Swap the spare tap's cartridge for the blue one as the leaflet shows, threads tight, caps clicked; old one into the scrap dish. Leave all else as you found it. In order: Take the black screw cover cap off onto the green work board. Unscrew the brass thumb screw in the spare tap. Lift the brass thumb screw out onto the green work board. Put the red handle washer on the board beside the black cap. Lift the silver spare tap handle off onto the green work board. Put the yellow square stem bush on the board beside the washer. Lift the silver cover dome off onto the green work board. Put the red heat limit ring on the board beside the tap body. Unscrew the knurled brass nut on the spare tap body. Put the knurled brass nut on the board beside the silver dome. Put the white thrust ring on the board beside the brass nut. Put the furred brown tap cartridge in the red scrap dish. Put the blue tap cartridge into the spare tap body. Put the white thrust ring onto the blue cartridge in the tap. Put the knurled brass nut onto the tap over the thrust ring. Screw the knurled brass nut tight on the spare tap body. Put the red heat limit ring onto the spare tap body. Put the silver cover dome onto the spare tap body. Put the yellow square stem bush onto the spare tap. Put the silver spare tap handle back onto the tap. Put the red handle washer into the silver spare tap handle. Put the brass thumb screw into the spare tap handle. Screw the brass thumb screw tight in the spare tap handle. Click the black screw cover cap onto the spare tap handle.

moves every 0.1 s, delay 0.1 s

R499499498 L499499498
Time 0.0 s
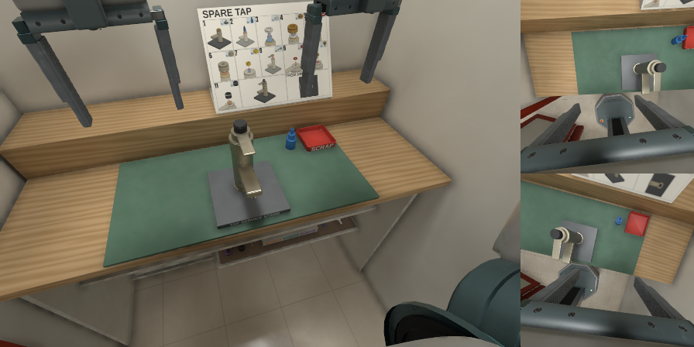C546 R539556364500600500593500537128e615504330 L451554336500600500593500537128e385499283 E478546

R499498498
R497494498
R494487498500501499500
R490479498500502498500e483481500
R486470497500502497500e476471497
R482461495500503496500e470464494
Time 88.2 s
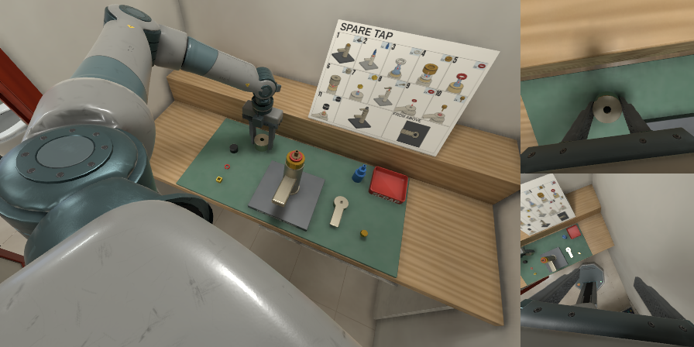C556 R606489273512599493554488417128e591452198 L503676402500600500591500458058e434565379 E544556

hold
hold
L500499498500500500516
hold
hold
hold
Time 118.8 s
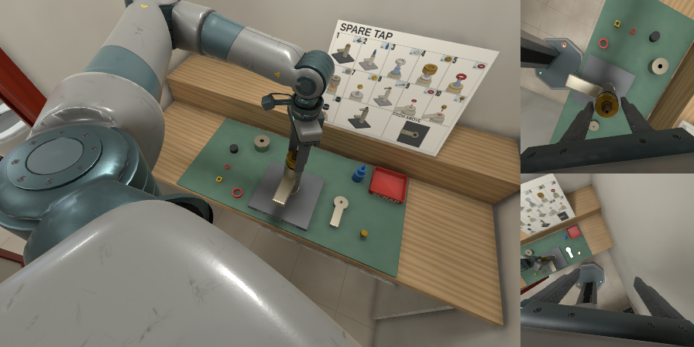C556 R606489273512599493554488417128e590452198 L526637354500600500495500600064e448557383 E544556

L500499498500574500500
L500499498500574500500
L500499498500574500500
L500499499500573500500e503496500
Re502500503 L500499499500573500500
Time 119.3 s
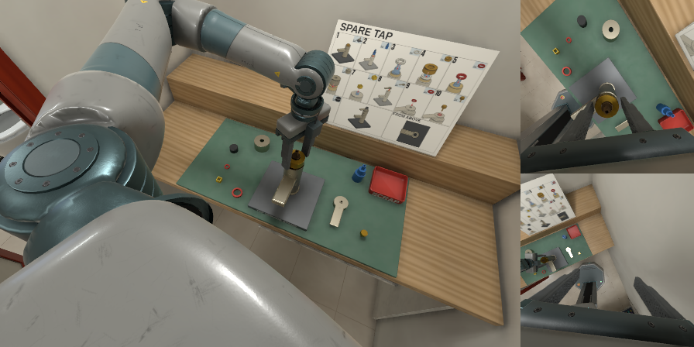C556 R606489273512599493554488417128e590452198 L526637354500600500585500552064e448555383 E544556

L500499499500573500500e502492501
L499500498500574500500
L500498499500574500500
L499499499500573500500
L500499499500557500500e503494501
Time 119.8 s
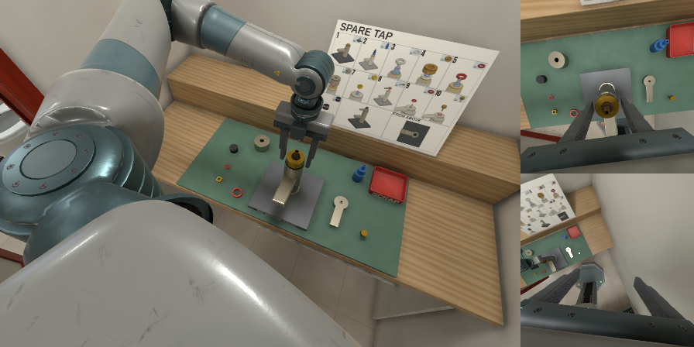C556 R606489273512599493554488417128e590452198 L526637354500600500587500451064e448552383 E544556

L500499499500534500460
L500498499501514500460
L500499498501504500460
L500498499500500500490
L500498499500499500490
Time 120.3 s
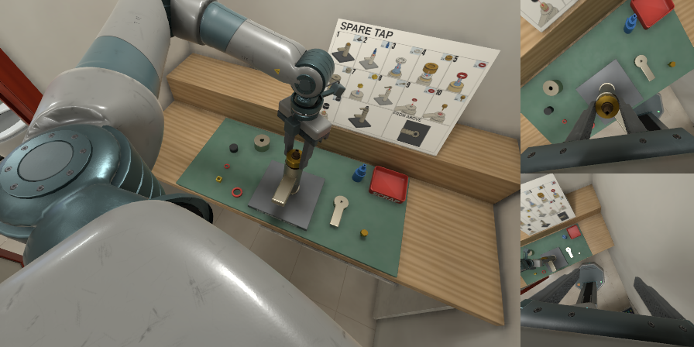C556 R606488273512599493554488417128e590452198 L526636354500600500561500421051e449550383 E544556

L500498499501483500490
L500498499501460500500
L500498499500440500500
L500498498500431500500
L500498498500428500500e500503500
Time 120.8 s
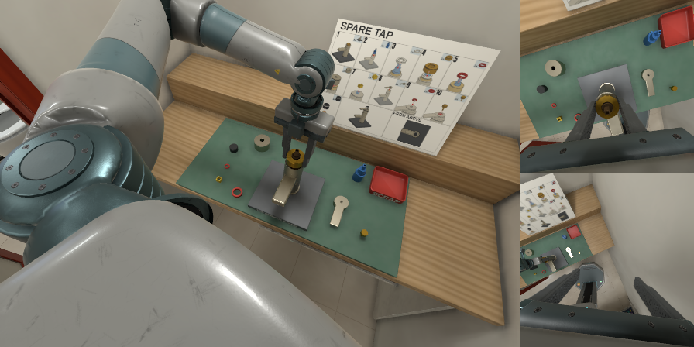C556 R606488273512599493554488417128e590452198 L526636354500600500590500456051e448551383 E544556

L500498498500427500500
L500498498500426500500
L500498498500426500500
L501498498500426500500e501505500
L501498498500426500500
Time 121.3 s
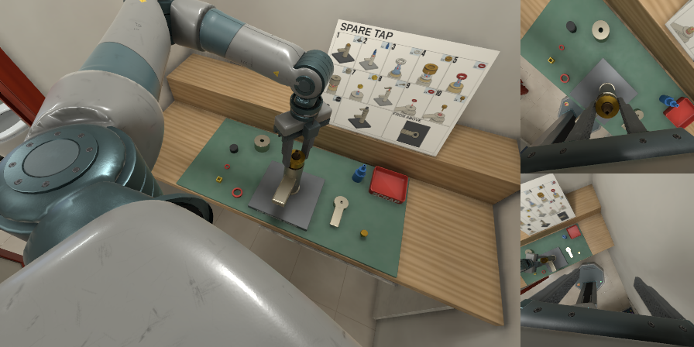C556 R606489273512599493554488417128e591452198 L526637354500600500583500556051e448554383 E544556

L501498498500426500500
L501498499500426500500e501504500
L501498499500427500500
L501498499500427500500
L501498499500427500500e501504500
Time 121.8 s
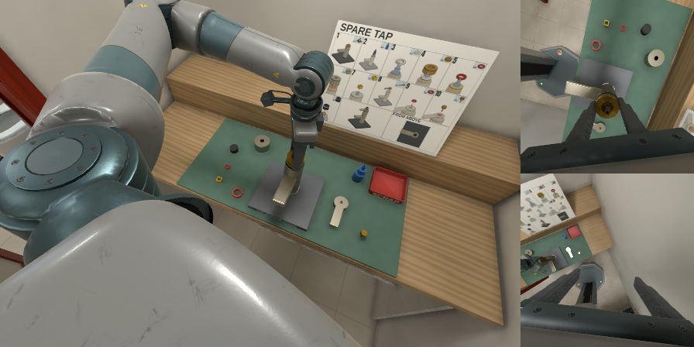C556 R606489273512599493554488417128e591452198 L526637354500600501491500600051e448556383 E544556

L501498499500426500500
L501498499500426500500
L501498500500426500500e501503500
L501498500500426500500
L501498500500426500500
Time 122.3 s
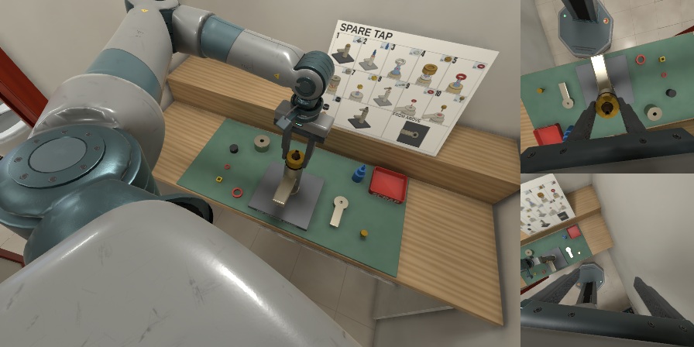C556 R606489274512599493554488417128e591452198 L526637354500600500408500540051e447559383 E544556

L501498500500426500500
L501498500500426500500e499504500
L500498500500427500500
L500498500500441500500
L500498500500464500500
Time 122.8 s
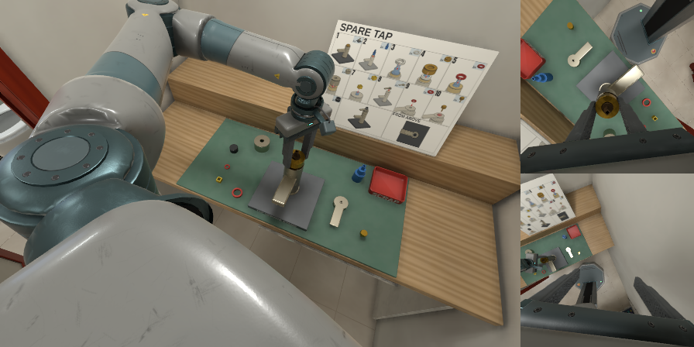C556 R606489274512599493554488417128e591452198 L526637354500600500420500440051e447561383 E544556

hold
hold
hold
hold
L500499500501500500513
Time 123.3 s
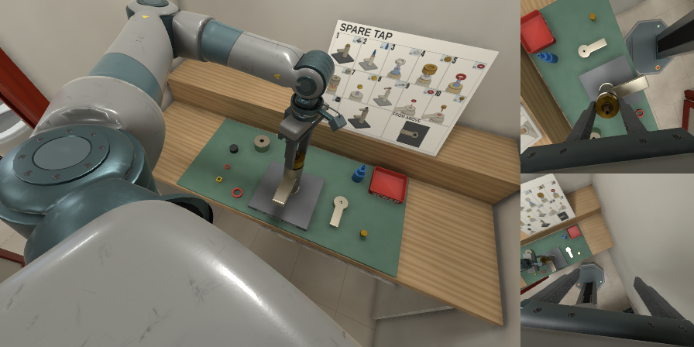C556 R606489273512599493554488417128e591452198 L526637354500600500435500424051e447562382 E544556

hold
hold
hold
L499499498500506500500
L500499498500525500500
L500498498500547500500e501495501
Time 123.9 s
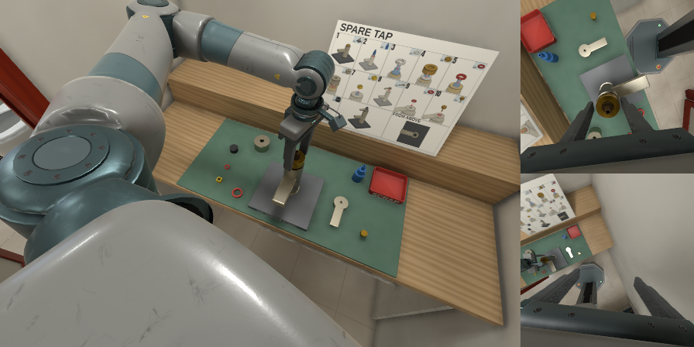C556 R606489273512599493554488417128e591452198 L526637354500600501434500425064e447562382 E544556

L500499498500563500500
L500499499500569500500
L500499499500571500500e501493501
L500499499500571500500
L500498499500572500500
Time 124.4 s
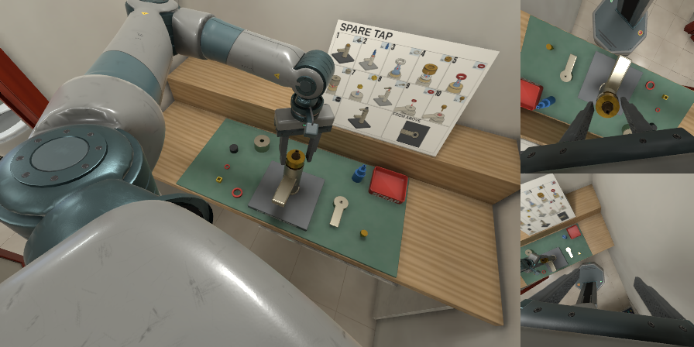C556 R606489273512599493554488417128e590452198 L526637354500600500400500497064e447560383 E544556

L500499498500572500500
L500499498500572500500e501495501
L500499498500571500500
L500499499500571500500
L500499499500571500500e501494501
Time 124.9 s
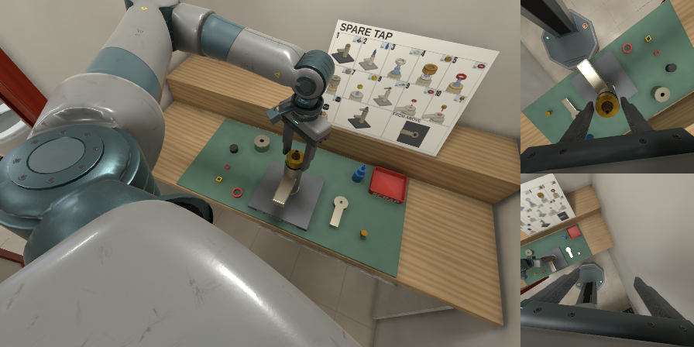C556 R606489273512599493554488417128e591452198 L526637354500600500447500585064e448557383 E544556

L499499499500572500500
L499499499500572500500
L500498498500572500500e501493501
L500498498500571500500
L500499498500571500500
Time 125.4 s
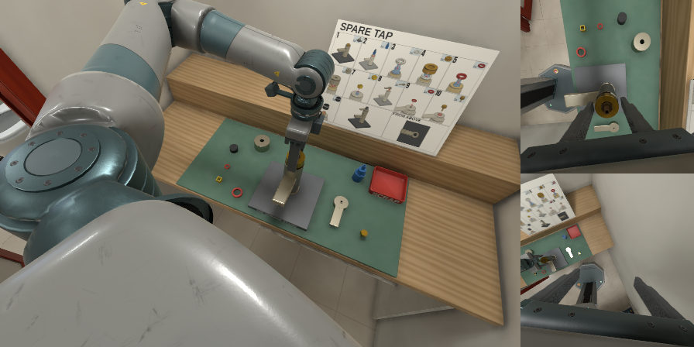C556 R606489273512599493554488417128e590452198 L526636354500600500546500589064e448555383 E544556

L500499499500572500500
L500499499500572500500e504495500
L500499499500572500500
L500499499500571500500
L500499498500571500500
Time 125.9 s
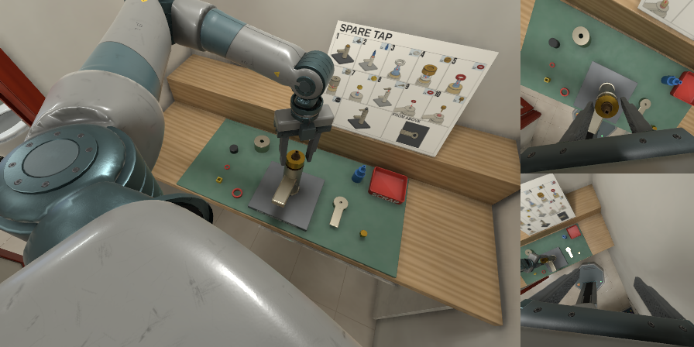C556 R606490273512599493554488417128e591452198 L526637354500600500600500506064e448554383 E544556

L500499498500571500500e503494501
L500499498501572500500
L499499499501572500500
L500498499501567500500
L499499499500546500500
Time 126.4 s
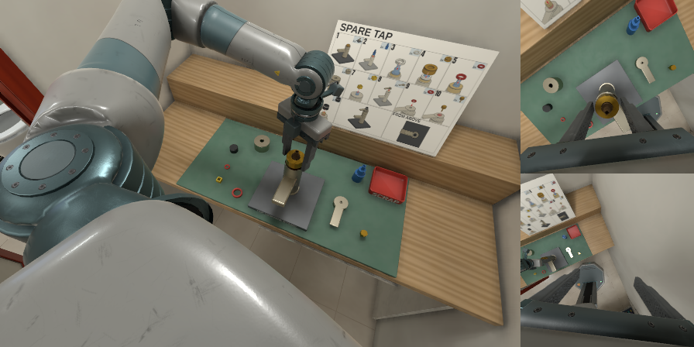C556 R606489273512599493554488417128e591452198 L526637354500600500556500417064e449551383 E544556

L500499499500524500460
L500499499500508500460
L500499499500502500460
L500499499500500500490
L500499499500500500490
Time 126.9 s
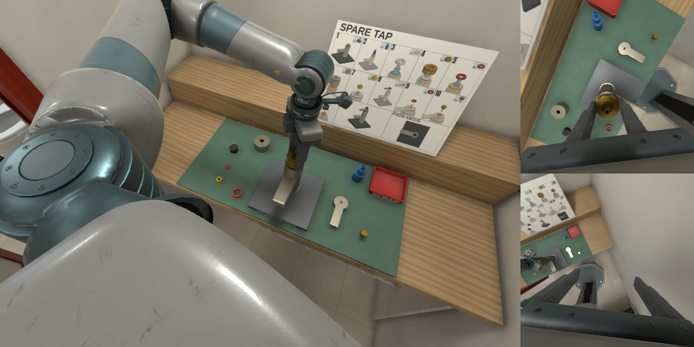C556 R606489274512599493554488417128e591452198 L526637354500600500519500402050e449551383 E544556

L500499499500500500490
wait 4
L500499499500477500500e503499500
L500499499500454500500
L500499499500436500500
L500499499500431500500e502502500
L500499499500429500500
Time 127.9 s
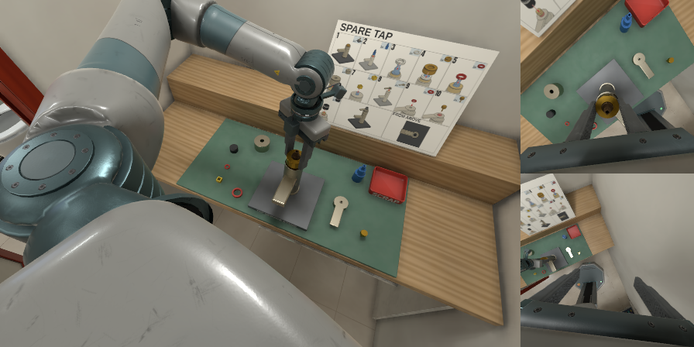C556 R606489274512599493554488417128e591452198 L526637354500600500571500430050e448552383 E544556

L500499499500429500500
L500499498500428500500
L500499498500428500500e501505500
L500499498500428500500
L500499498500429500500
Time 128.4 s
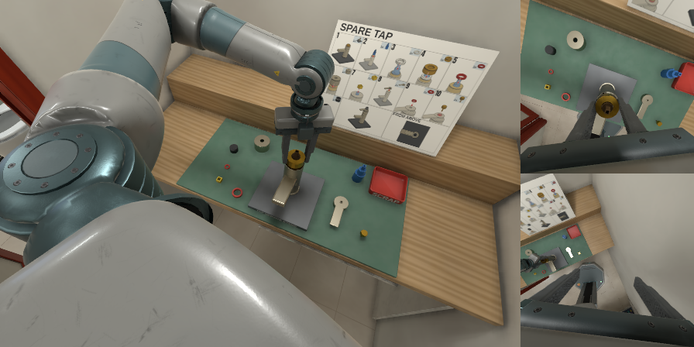C556 R606489274512599493554488417128e591452198 L526637354500600500599500515050e448553383 E544556

L501499498500429500500e502505500
L501499498500428500500
L501499499500428500500
L501499499500428500500e501504500
L501499499500429500500
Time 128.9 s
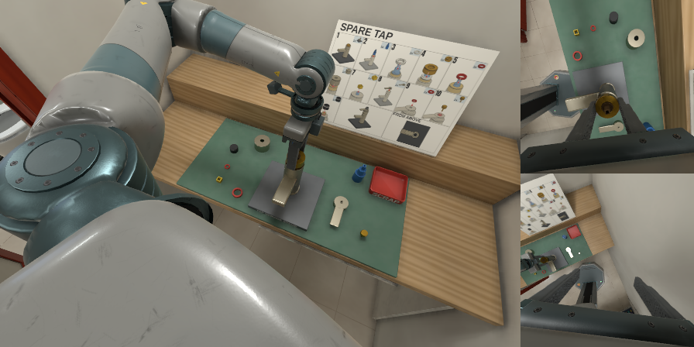C556 R606489274512599493554488417128e591452198 L526636354500600500537500593050e448555383 E544556

L501499499500428500500
L501499499500428500500e500504500
L501499499500428500500
L501499499500429500500
L501499499500429500500
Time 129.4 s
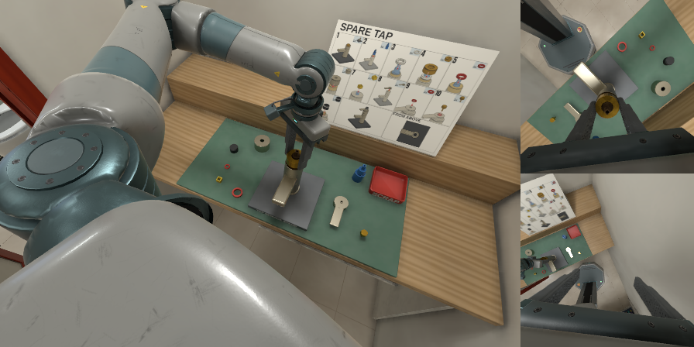C556 R606489274512599493554488417128e591452198 L526636354500600500439500579050e448557383 E544556

L501499500500428500500e499503500
L501499500500428500500
L501499500501428500500
L501499500501428500500
L501499500500428500500e500504500
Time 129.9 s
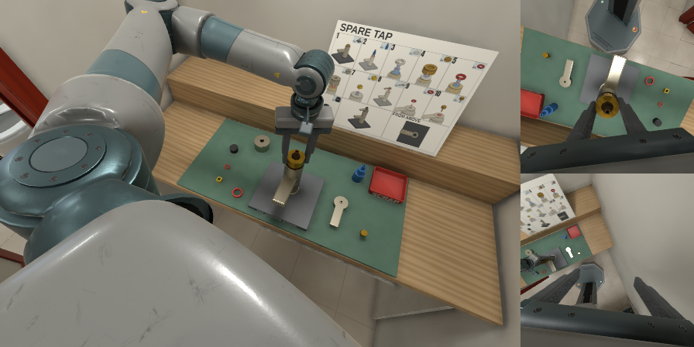C556 R606489274512599493554488417128e591452198 L526636354500600500401500488050e447559383 E544556

L500499499500432500500
L500499499500452500500
L500499499501474500500
L500496499
L500494499
